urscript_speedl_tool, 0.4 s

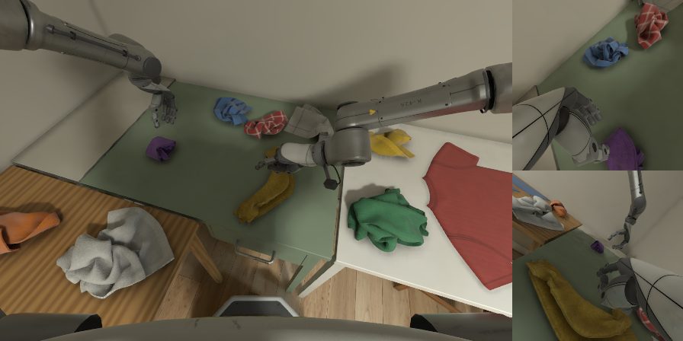R 72 547 389, -22 97 10, -88 -24 42, 0, tips 27 86 102, 31 119 131, 5 43 70, -11 41 64. L -315 507 582, -16 91 -39, -33 -42 -85, 44, tips 14 -21 134, 25 -81 135, 6 -81 135, -12 -81 131. Base. Head 0 53. Camera 1389, 0 81 59, 100 0 0

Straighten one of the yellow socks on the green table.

speedl(in_tool([0.032, -0.033, -0.007, -0.01, -0.02, 0.02]), a=5) # right
rq_move(255) # right
set_thumb([0.000, 0.000, 0.000]) # right
set_index([0.000, 0.000, 0.000]) # right
set_middle([0.000, 0.000, 0.000]) # right
set_ring([0.000, 0.000, 0.000]) # right
speedl(in_tool([0.153, 0.099, 0.016, 0.29, -0.04, 0.14]), a=5) # left
rq_move(148) # left
set_thumb([0.000, 0.000, 0.000]) # left
set_index([0.000, 0.000, 0.000]) # left
set_middle([0.000, 0.000, 0.000]) # left
set_ring([0.000, 0.000, 0.000]) # left
set_base([0.000, 0.000, 0.000])
set_head([0.00, 0.00])
